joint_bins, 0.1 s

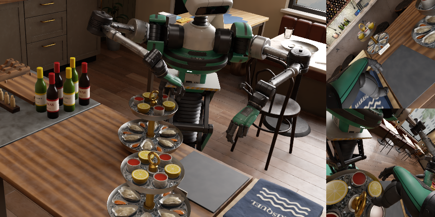R joints 125 57 -122 115 -41 64 109, 353 -126 277, -1 0 -100, -37 93 0, 59, tips 15 10 124, 23 84 125, 6 84 125, -10 40 66, -21 40 59. L joints 95 52 -98 95 96 -48 -9, 542 144 220, -1 1 -100, -65 76 1, 50, tips 15 -14 125, 24 -79 125, 6 -79 125, -10 -40 66, -21 -39 60. Torso joints 322. Base. Camera 1949 -236 1061, -88 5 -46, 0 100 9

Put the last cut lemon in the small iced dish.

131 128 131 127 131 133 131 188 128 124 128 128 132 128 128 132 128 128 128 128 128 128 128 128 128 128 128 128 128 128 135 128 128 128 128 128 128 128 128 128 128 128 128 128 128 128 128 128 128 128
